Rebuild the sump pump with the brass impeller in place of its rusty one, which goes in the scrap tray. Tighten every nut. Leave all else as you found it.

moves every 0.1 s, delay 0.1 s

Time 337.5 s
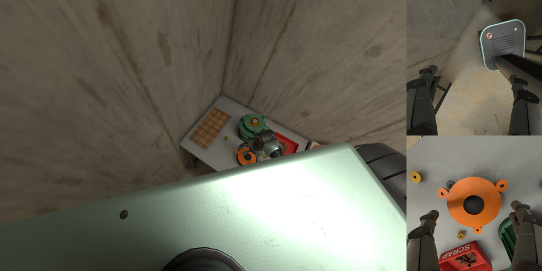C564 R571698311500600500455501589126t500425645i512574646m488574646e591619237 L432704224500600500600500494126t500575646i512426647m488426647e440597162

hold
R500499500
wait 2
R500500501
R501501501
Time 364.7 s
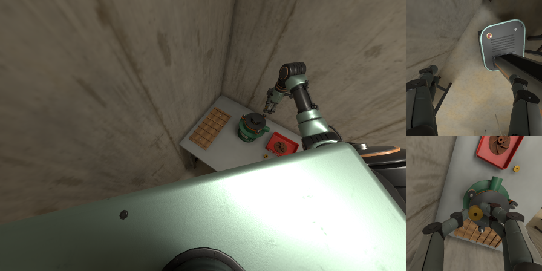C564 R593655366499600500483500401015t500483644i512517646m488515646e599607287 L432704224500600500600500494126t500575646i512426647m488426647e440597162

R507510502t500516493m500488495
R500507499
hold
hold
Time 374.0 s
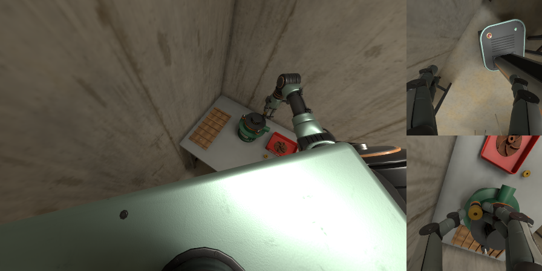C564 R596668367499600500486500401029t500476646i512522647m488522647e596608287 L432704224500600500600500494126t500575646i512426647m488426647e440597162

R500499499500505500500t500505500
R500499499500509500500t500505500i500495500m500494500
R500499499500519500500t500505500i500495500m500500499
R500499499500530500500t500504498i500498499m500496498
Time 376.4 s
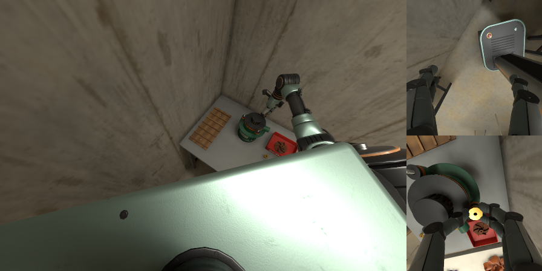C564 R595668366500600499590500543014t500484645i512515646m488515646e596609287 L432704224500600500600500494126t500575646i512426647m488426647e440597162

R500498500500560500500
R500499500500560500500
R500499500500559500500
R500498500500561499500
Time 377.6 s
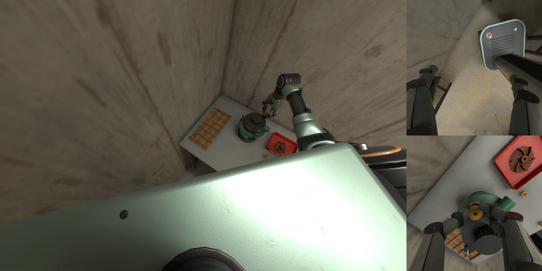C564 R596668366499600500523500403014t500484645i512515646m488516647e596608287 L432704224500600500600500494126t500575646i512426647m488426647e440597162

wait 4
R499496499500497500500t500510496i500493497m500492497
R499495499500493500500t500502500i500499500m500499500
R499493499501482500500t500499500i500501500m500501500
R499492499501470500500t500498500i500502500m500503500
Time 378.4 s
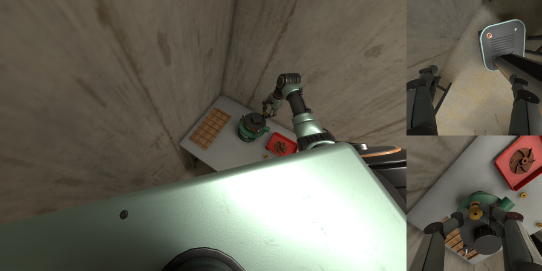C564 R596668366499600499528500404016t500483645i512516646m488516647e596608287 L432704224500600500600500494126t500575646i512426647m488426647e440597161

R499494498500456500500t500496499i500503499m500503499
R499498498500447500500t500495499i500505499m500504499
R499500499500441500500t500496500i500504500
R499500499500439500500
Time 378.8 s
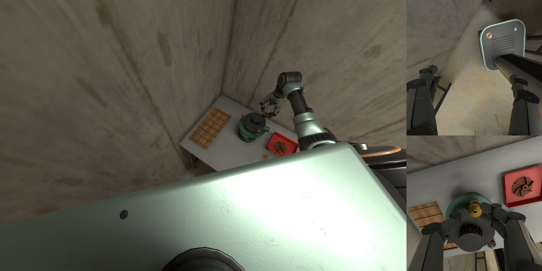C564 R596666367499600500575500434023t500480645i512519646m488520646e597608287 L432704224500600500600500494126t500575646i512426647m488426647e440597162

R499499498500439500500t500498501i500502501
R499499497500440500500
R500499498500440500500i500501500
R500499498500439500500
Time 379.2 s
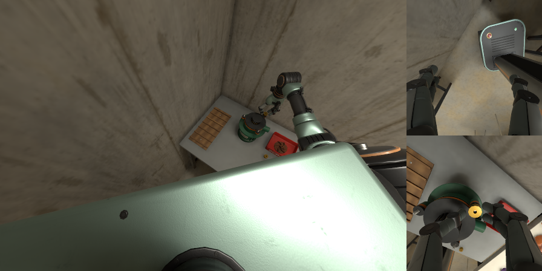C564 R595666366500600499597500523028t500477646i512522647m488522646e597608287 L432704224500600500600500494126t500575646i512426647m488426647e440597162

R500499499500440500500
R500499499500440500500
R500499499500439500500
R500499498500440500500
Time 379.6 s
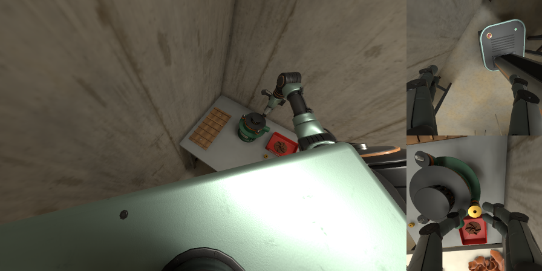C564 R596666366500600499547500588029t500476646i512523647m488522646e597608287 L432704224500600500600500494126t500575646i512426647m488426647e440597162

R501499498500440500500
R501499499500439500500
R501499500500439500500
R500499500500440500500
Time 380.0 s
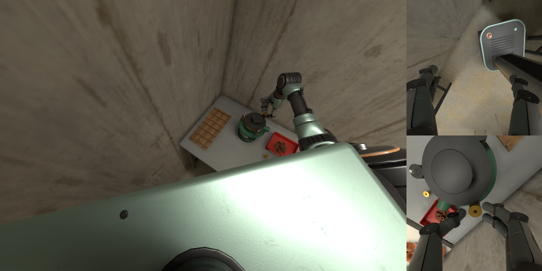C564 R596666366501600500475500597029t500476646i512523647m488522646e597608286 L432704224500600500600500494126t500575646i512426647m488426647e440597162

R500499500500441500500
R500499500500440500500
R500499500500440500500
R500498500500439500500
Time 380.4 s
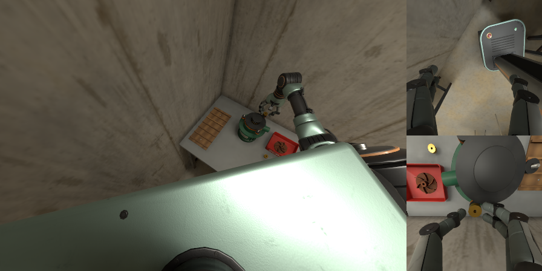C564 R596666366500600500407500536029t500476646i512523647m488522646e597608286 L432704224500600500600500494126t500575646i512426647m488426647e440597162

R499499500500439500500
R499499500500440500500
R499499500500440500500
R499500500500439500500
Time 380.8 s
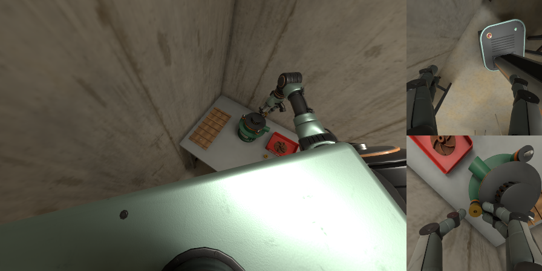C564 R596666366500600501407500463029t500476646i512523647m488522646e597608287 L432704224500600500600500494126t500575646i512426647m488426647e440597162

R499502500500440500500
R499503499500447500500
R499503499500458500500
R499502499500474500500
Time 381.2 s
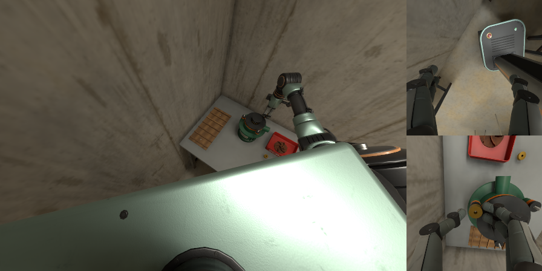C564 R596667366499600500470500405029t500476646i512523647m488522646e596608287 L432704224500600500600500494126t500575646i512426647m488426647e440597162

R499500500501489500500
hold
hold
R500499499500501500500t500503500i500498500m500498500
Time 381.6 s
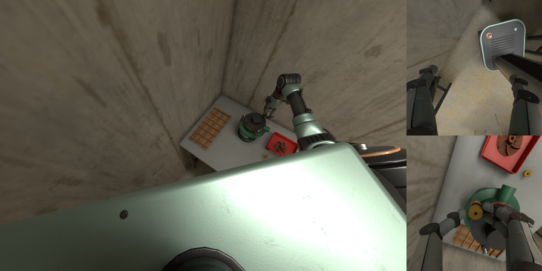C564 R596668367499600501486501401029t500476646i512523647m488522646e596609287 L432704224500600500600500494126t500575646i512426647m488426647e440597162

R500499499500503500500t500505500i500495500m500496500
R500499499500505500500t500505500m500496500
R500499499500509500500t500505500i500495500m500496500
R500499499500519500500t500504500i500495500m500496500
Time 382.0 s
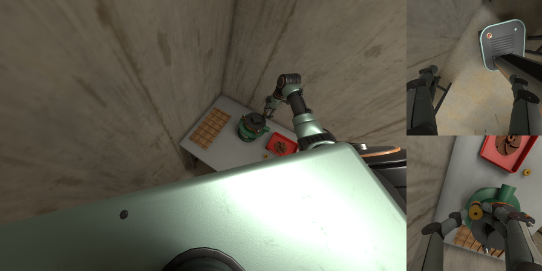C564 R596668367499600501482500402022t500480646i512519647m488520646e596608287 L432704224500600500600500494126t500575646i512426647m488426647e440597162

R500499499500531500500t500503499i500498500m500498500
R500499499500544500500t500509497i500495498m500494498
R500499499500554500500t500514494i500491496m500489496
R500499499500559500500t500511495i500493497m500491497
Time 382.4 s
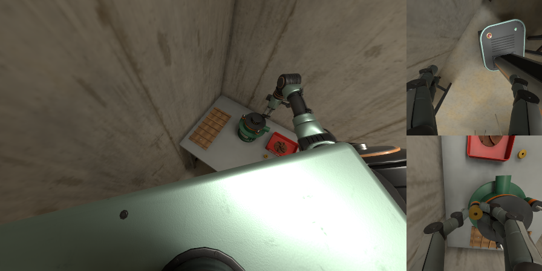C564 R596668366500600501437500422016t500484645i512516646m488518646e597608287 L432704224500600500600500494126t500575646i512426647m488426647e440597162

R499498498500560500500t500511495i500491497m500490497
R499498498500560500500t500511496
R499498499500561500500t500512495i500490497
R499498499500559500500t500514494i500490496m500489496
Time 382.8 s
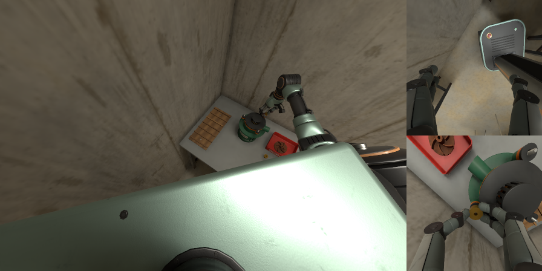C564 R596668366500600501401500485015t500484645i512516646m488517646e597609286 L432704224500600500600500494126t500575646i512426647m488426647e440597162

R499498499500561500500t500515494i500488496m500488496
R499498499500561500500t500516493
R499498499500560500500
R499498500500561500500
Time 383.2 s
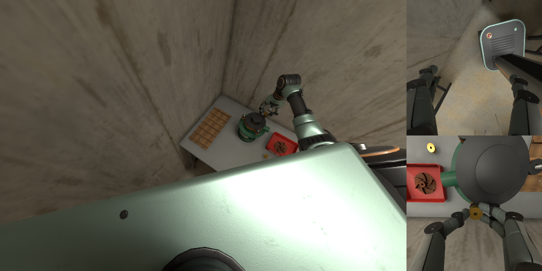C564 R596668366500600500429500571014t500484645i512515646m488516646e597609286 L432704224500600500600500494126t500575646i512426647m488426647e440597162

R499498500500561500500
R499498500500561499500
R499498500500561499500
R499498500500559500500
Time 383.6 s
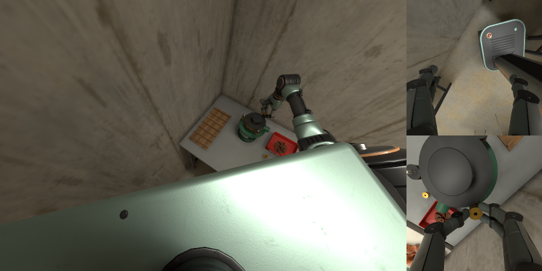C564 R596668366500600500507500600014t500484645i512515646m488516646e596609286 L432704224500600500600500494126t500575646i512426647m488426647e440597162

R499498500500560500500
R500498500500561500500
R500498500500560500500
R500498500500560500500
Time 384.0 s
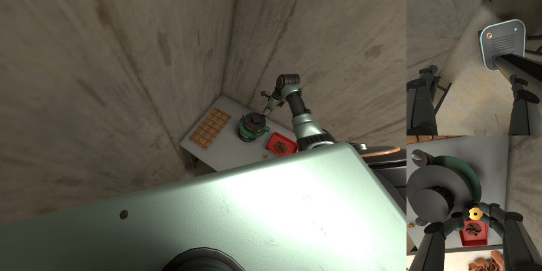C564 R595668366500600499579501561014t500484645i512515646m488516646e596609287 L432704224500600500600500494126t500575646i512426647m488426647e440597162

R500498500500560499500
R500498500500561499500
R500498500500561500500
R500498500500561500500
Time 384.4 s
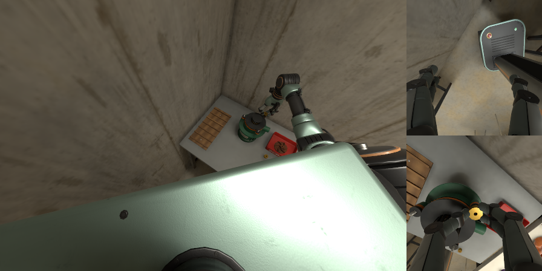C564 R595668366500600499598500481014t500484645i512515646m488516646e596609287 L432704224500600500600500494126t500575646i512426647m488426647e440597162

R501498500500559500500
R501498499500559500500
R500498499501553500500
R500498499500543499500
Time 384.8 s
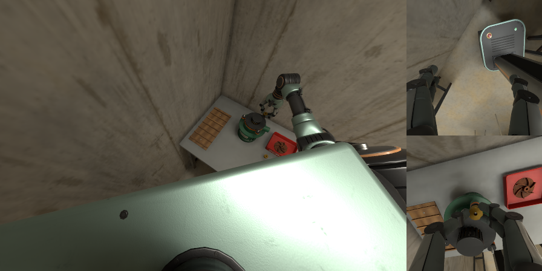C564 R596668366499600500553500415014t500484645i512515646m488516646e596609287 L432704224500600500600500494126t500575646i512426647m488426647e440597162

R500498499500527500500
hold
hold
hold
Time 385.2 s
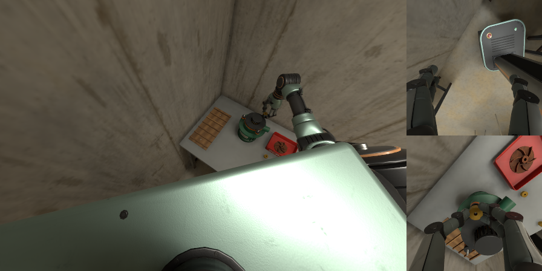C564 R596668367499600500524500403014t500484645i512515646m488516646e596609287 L432704224500600500600500494126t500575646i512426647m488426647e440597162

R499497499500497500500t500510496i500493497m500492497
R499495499500493500500t500502500i500499500m500499500
R499493499500482500500t500499500i500501500m500501500
R499492499501470500500t500498500i500502500m500503500
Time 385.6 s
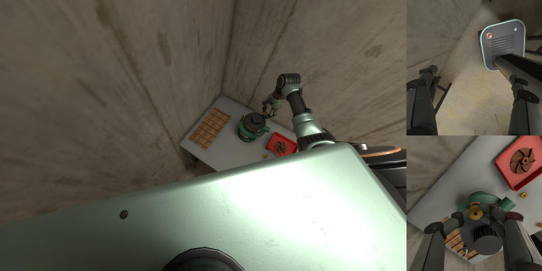C564 R596668366499600500530500405016t500483646i512516647m488517647e596608287 L432704224500600500600500494126t500575646i512426647m488426647e440597161

R499494498501456500500t500497499i500503499m500503499
R499498498500446500500t500495499i500505499m500504499
R499500498500441500500t500495500i500504500m500503500
R499500499500439500500
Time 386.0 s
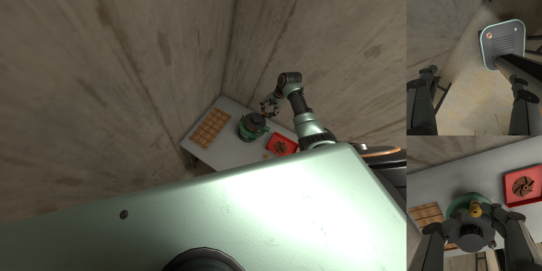C564 R596666367499600500575500433022t500480645i512519646m488520646e597608287 L432704224500600500600500494126t500575646i512426647m488426647e440597162

R499499498500440500500
R499499498500439500500i500501500
R499499497500439500500
R500499498500440500500t500499500
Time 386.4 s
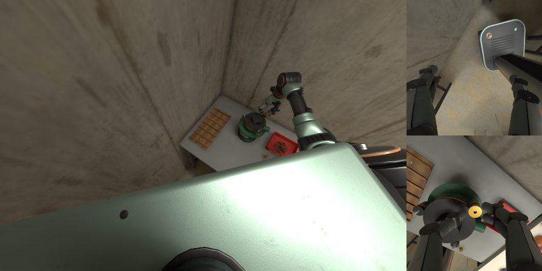C564 R595666366500600499599501513028t500477645i512522646m488522646e597608287 L432704224500600500600500494126t500575646i512426647m488426647e440597162

R500499498500439500500
R501499499500440500500
R501499499500439500500
R501499499500438500500
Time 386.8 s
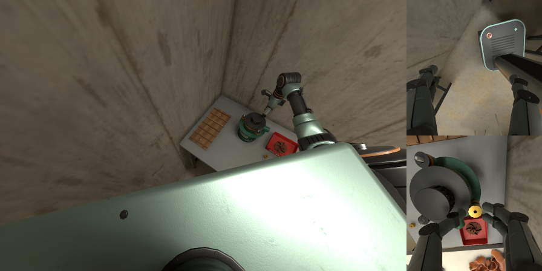C564 R596667366500600499547500588029t500476645i512522646m488522646e597608287 L432704224500600500600500494126t500575646i512426647m488426647e440597162

R500499499500440500500
R500499499500439500500
R500499499500439500500
R500499499500439500500
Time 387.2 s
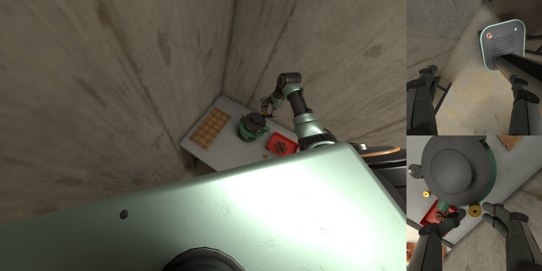C564 R596667366501600500464500593029t500476645i512522646m488522646e597608286 L432704224500600500600500494126t500575646i512426647m488426647e440597162

R500499500500441500500
R500499500500440500500
R500499500500440500500
R500499500500440500500
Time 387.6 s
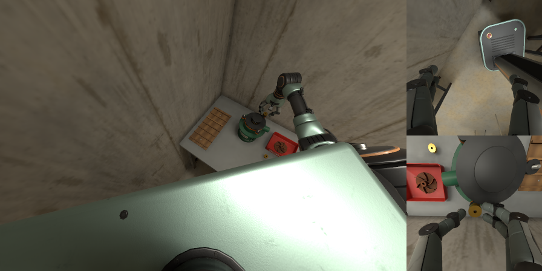C564 R596667366501600500407500536029t500476645i512522646m488522646e597608286 L432704224500600500600500494126t500575646i512426647m488426647e440597162

R500499500500438500500
R499498500500438500500
R499499500500439500500
R499500500500440500500
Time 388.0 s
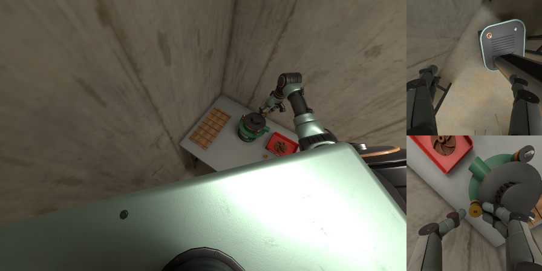C564 R596667366500600500407500463029t500476645i512522646m488522646e597608286 L432704224500600500600500494126t500575646i512426647m488426647e440597162

R499502500500440500500
R499503500500447500500
R499503500500458500500
R499502499500474500500
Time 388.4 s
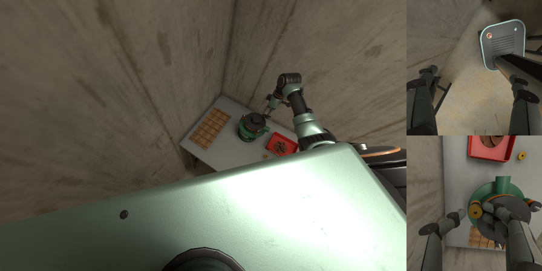C564 R596668366500600500470500405029t500476645i512522646m488522646e596608287 L432704224500600500600500494126t500575646i512426647m488426647e440597162

hold
R500499499500497500500
hold
hold
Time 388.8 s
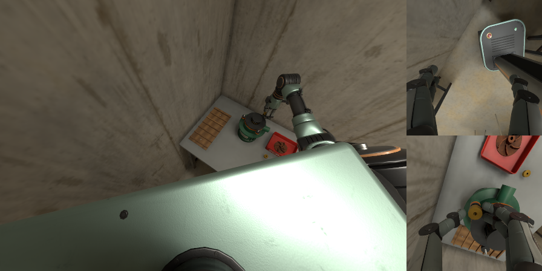C564 R596668366499600500486500401029t500476645i512522646m488522646e596608287 L432704224500600500600500494126t500575646i512426647m488426647e440597162

R499499499500502500500t500502500i500498500m500498500
R499499499500503500500t500504500i500496500m500495500
R500499499501505500500t500504500
R500499499501509500500t500504500i500496500m500495500
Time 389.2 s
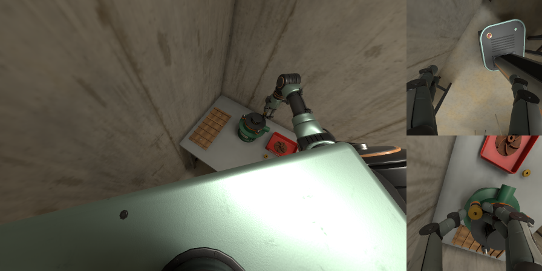C564 R596668366499600500484500401024t500479645i512520646m488520647e596609287 L432704224500600500600500494126t500575646i512426647m488426647e440597162

R500499499500519500500t500504500i500496500m500495500
R500499499500531500500t500504500i500496500m500500499
R500499499500543500500t500502499i500499500m500498499
R500499499500553500500t500506497i500496498m500494497
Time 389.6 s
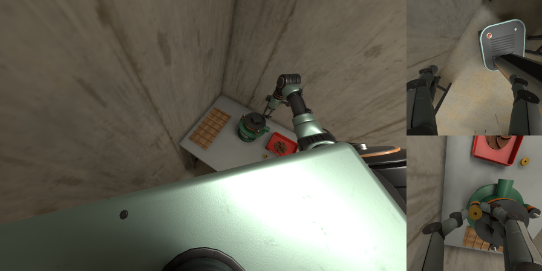C564 R596668367499600501459500409018t500482645i512517646m488518647e596609287 L432704224500600500600500494126t500575646i512426647m488426647e440597162

R500499499500559500500t500510496i500493497m500490497
R500499499500560500500t500510496
R500498499500561500500i500493498
R499498499500560500500t500510496i500492497m500491497
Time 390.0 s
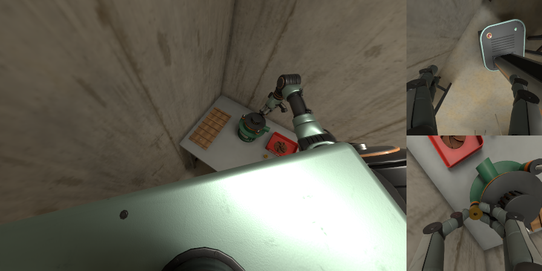C564 R596668366500600501404500474015t500483644i512516646m488516646e597609286 L432704224500600500600500494126t500575646i512426647m488426647e440597162

R499498499500561500500t500513495i500490497m500489497
R499498499500560500500t500514494i500489496m500488496
R499498499500561500500t500515494
R499498499500560500500
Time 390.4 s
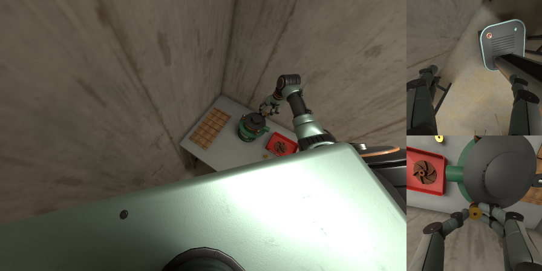C564 R596668366500600500416500555015t500483645i512515646m488516646e597609286 L432704224500600500600500494126t500575646i512426647m488426647e440597162

R499498499500561500500
R499498499500560500500
R499498500500560500500t500510497i500494498m500492498
R499498500500560500500
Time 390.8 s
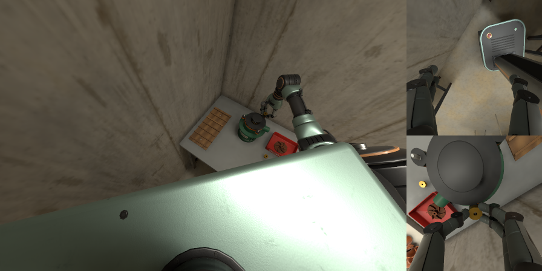C564 R596668365500600500475500597014t500484645i512515646m488516646e597609286 L432704224500600500600500494126t500575646i512426647m488426647e440597162

R499499500500559500500t500511495i500493497m500492497
R499499500500560500500t500511495
R499499500500560500500i500494498
R499499500500561500500t500510496m500493497
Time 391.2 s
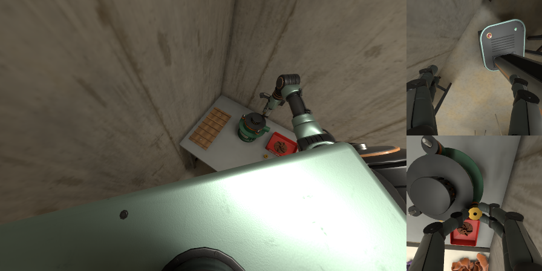C564 R595668366500600500564500577015t500483645i512515646m488516646e596609287 L432704224500600500600500494126t500575646i512426647m488426647e440597162

R499498500500560500500
R500498500500559500500
R500499500500561500500
R500499500500560500500
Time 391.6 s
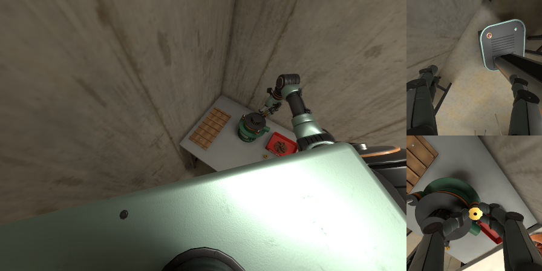C564 R595669366499600500600501503015t500483645i512515646m488516646e596609287 L432704224500600500600500494126t500575646i512426647m488426647e440597162

R500498500500560500500
R500498500500560500500
R500499500500561500500
R500498500500552500500
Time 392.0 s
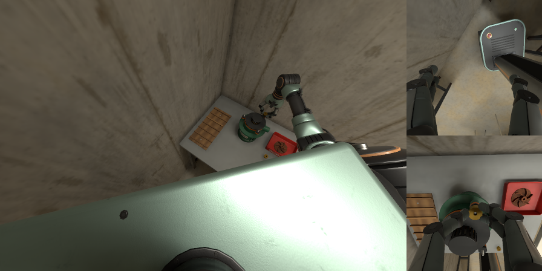C564 R595669366499600500575501434015t500483645i512515646m488516646e596609287 L432704224500600500600500494126t500575646i512426647m488426647e440597162

R500498499500542500500
R500498499500526500500
R499499499500511500500i500493497
hold
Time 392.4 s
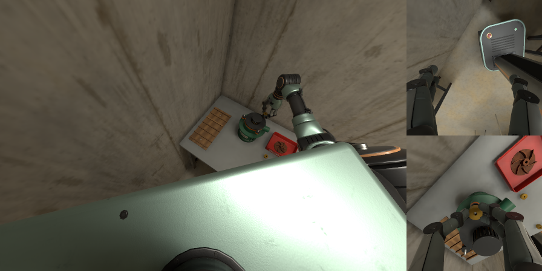C564 R596669366499600500526500403015t500483645i512515646m488516646e596609287 L432704224500600500600500494126t500575646i512426647m488426647e440597162

R499498499
Rt500508497i500494498m500493498
R499497499500498500500t500504499i500498499m500497499
R499495499500495500500t500499500i500501500m500501500
R499494499500485500500t500498500i500502500m500502500
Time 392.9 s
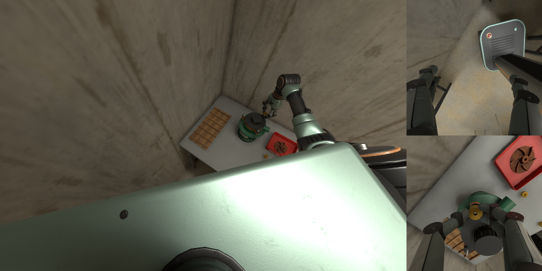C564 R596668366499600500525500403016t500483645i512516646m488516646e596609287 L432704224500600500600500494126t500575646i512426647m488426647e440597162

R499493499500472500500t500497500i500503500m500503500
R499495499500458500500t500497500i500503500m500503500
R499497499500448500500m500503500
R499499498500441500500t500498500i500502500
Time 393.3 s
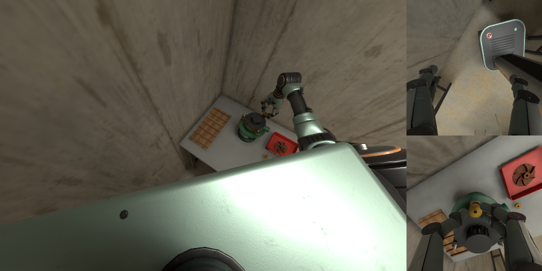C564 R596667367499600500565500424023t500480645i512519646m488520646e596608287 L432704224500600500600500494126t500575646i512426647m488426647e440597162

R499500498500440500500t500498500i500502500
R499500498500439500500t500498500i500502500m500501500
R499499498500440500500m500501500
R500498498501440500500
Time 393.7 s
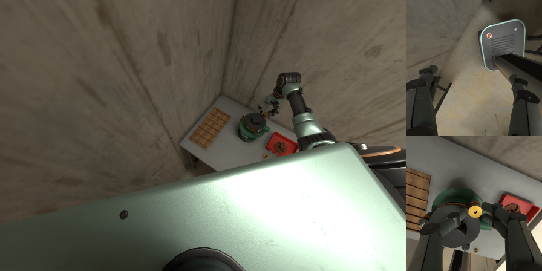C564 R595667366500600499600500498027t500477645i512521646m488522647e596608287 L432704224500600500600500494126t500575646i512426647m488426647e440597162

R500499498500439500500
R501499498500440500500
R500499499500441500500
R501499499500441500500
